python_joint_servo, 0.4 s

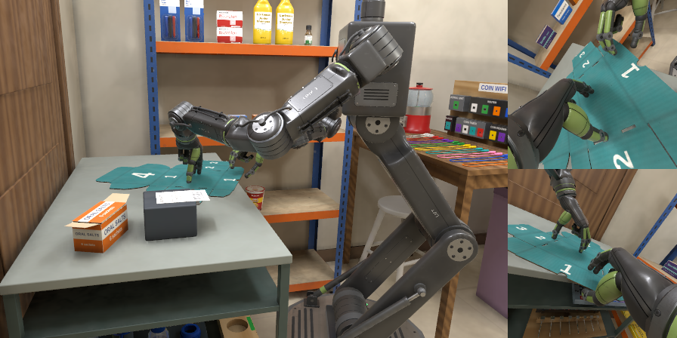R joints 10 35 -65 120 -41 -59 89, 399 -55 22, 50 26 -83, 86 -1 51, 41, tips 15 19 124, 24 75 125, 6 75 125, -10 40 66, -22 39 60. L joints 48 19 -48 71 73 -72 -59, 533 51 29, 8 0 -100, -3 100 0, 88, tips 15 5 124, 24 -99 126, 6 -98 125, -10 -40 66, -21 -40 59. Torso joints 422. Base. Camera 215 1235 372, 10 -96 -26, -99 -11 2
right.servo_j([0.179, 0.619, -1.127, 2.103, -0.711, -1.025, 1.550])
right.gripper.move(0.041)
right.move_thumb(0.015, 0.019, 0.124)
right.move_index(0.024, 0.075, 0.125)
right.move_middle(0.006, 0.075, 0.125)
right.move_ring(-0.010, 0.040, 0.066)
right.move_little(-0.022, 0.039, 0.060)
left.servo_j([0.844, 0.330, -0.840, 1.232, 1.276, -1.250, -1.030])
left.gripper.move(0.088)
left.move_thumb(0.015, 0.005, 0.124)
left.move_index(0.024, -0.099, 0.126)
left.move_middle(0.006, -0.098, 0.125)
left.move_ring(-0.010, -0.040, 0.066)
left.move_little(-0.021, -0.040, 0.059)
torso.move(0.422)
base.move(0.000, 0.000, 0.000)

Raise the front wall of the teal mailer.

right.servo_j([0.188, 0.599, -1.114, 2.026, -0.732, -0.973, 1.583])
right.gripper.move(0.042)
right.move_thumb(0.015, 0.018, 0.124)
right.move_little(-0.021, 0.039, 0.060)
left.servo_j([0.823, 0.309, -0.845, 1.168, 1.271, -1.211, -1.086])
left.move_little(-0.022, -0.040, 0.058)
